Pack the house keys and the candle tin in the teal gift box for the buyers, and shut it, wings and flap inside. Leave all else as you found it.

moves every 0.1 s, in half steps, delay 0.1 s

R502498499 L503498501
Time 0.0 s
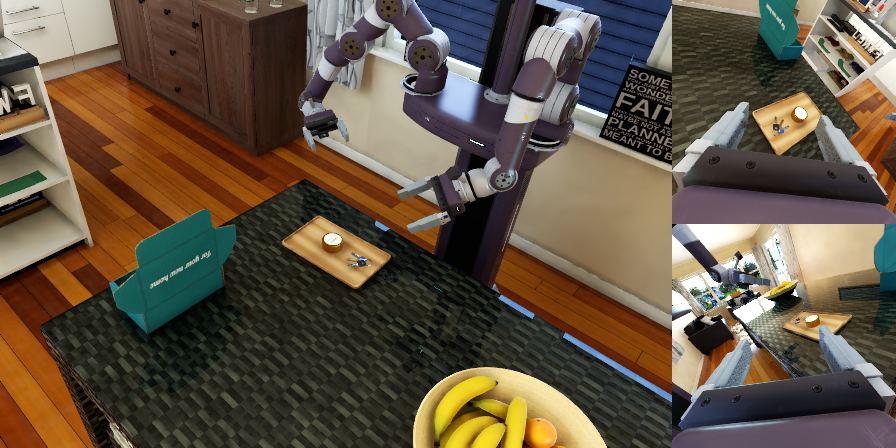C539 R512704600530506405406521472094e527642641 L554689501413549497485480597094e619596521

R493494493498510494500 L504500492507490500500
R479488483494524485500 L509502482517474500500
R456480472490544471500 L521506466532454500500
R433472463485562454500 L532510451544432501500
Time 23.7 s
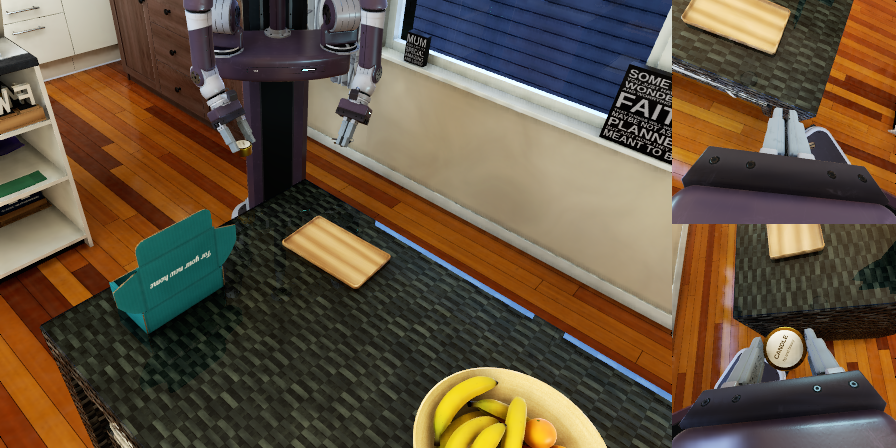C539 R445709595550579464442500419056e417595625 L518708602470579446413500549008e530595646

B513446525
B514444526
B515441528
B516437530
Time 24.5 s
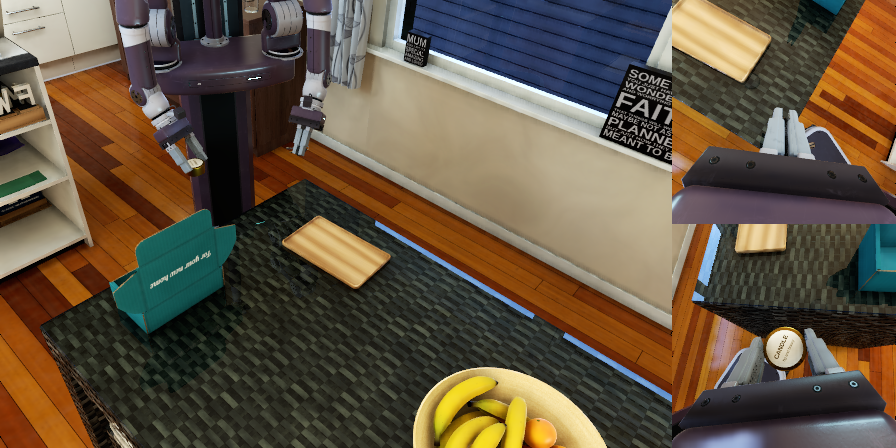C539 R417709568555579472455500411056e382595591 L488707587479579442406500534008e489595631

B518430533
B518430534
B518431533
B518430533
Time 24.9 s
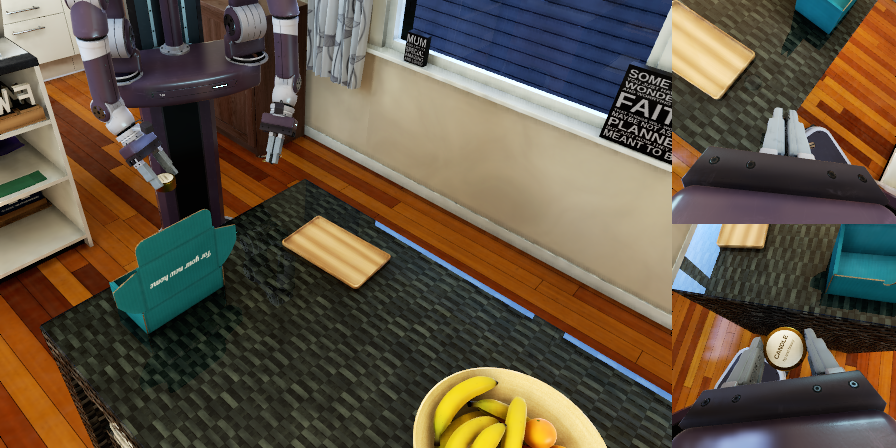C539 R399709546558579479466500406056e364595568 L467707573486579440403500523008e467595619

B518431533
B517433532
B517434532
B517435531
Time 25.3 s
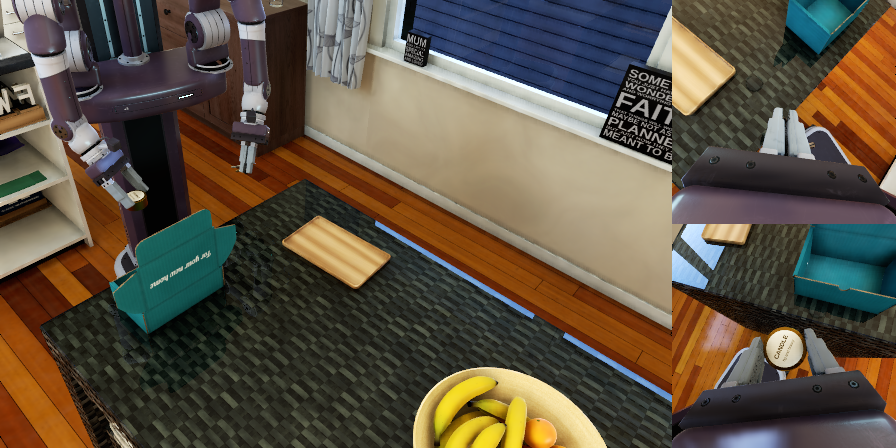C539 R386709525560579485476500403056e349595543 L451707559492579439401500513008e446595605

B516437529
B515441528
B514444527
B514447525
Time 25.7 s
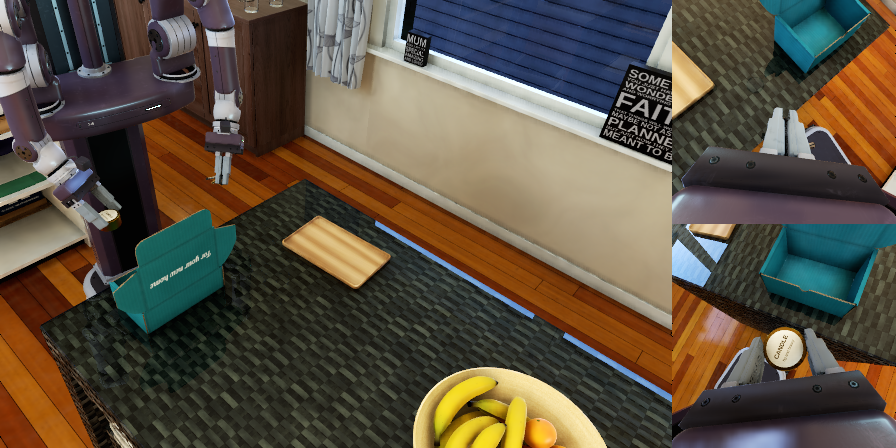C539 R376709505561579491485500401056e337595519 L437707544498579439400500504008e428595590

B513450524
B511454522
B510458520
B509462518
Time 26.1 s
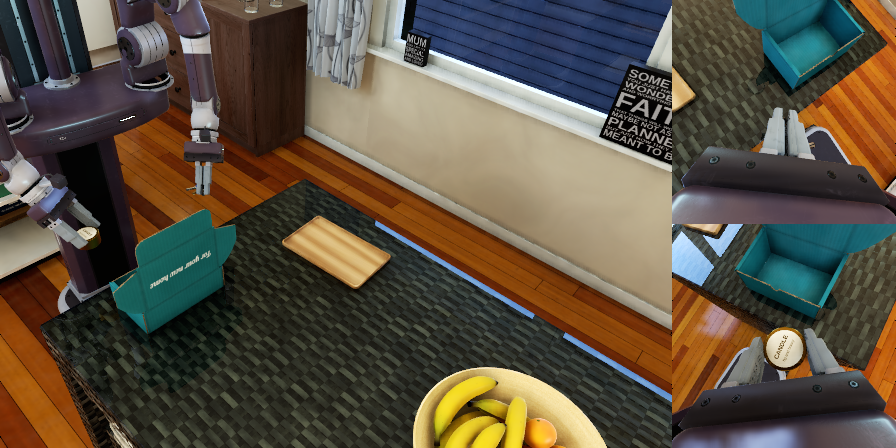C539 R369709488561579495492500400056e330595500 L428708532502579439400500496008e415595577

B508467516
B507472513
B506477511
B504482509
